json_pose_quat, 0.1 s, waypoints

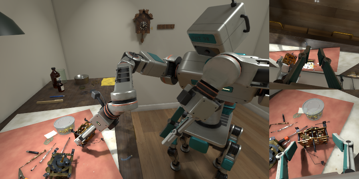R 837 -341 62, 18 -68 -71, -96 -27 1, 112. L 743 -29 134, 36 -39 -84, 75 66 1, 26. Camera 1085 111 468, -72 -56 -41, -61 79 -2
{"right": {"position": [0.837, -0.341, 0.062], "rotation": [0.232, 0.738, -0.559, 0.298], "gripper": 0.112}, "left": {"position": [0.743, -0.029, 0.134], "rotation": [0.256, 0.395, 0.875, -0.109], "gripper": 0.026}}

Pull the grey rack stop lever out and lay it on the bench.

{"right": {"position": [0.826, -0.303, 0.117], "rotation": [0.232, 0.741, -0.553, 0.303]}, "left": {"position": [0.743, -0.028, 0.134], "rotation": [0.259, 0.398, 0.873, -0.109]}}
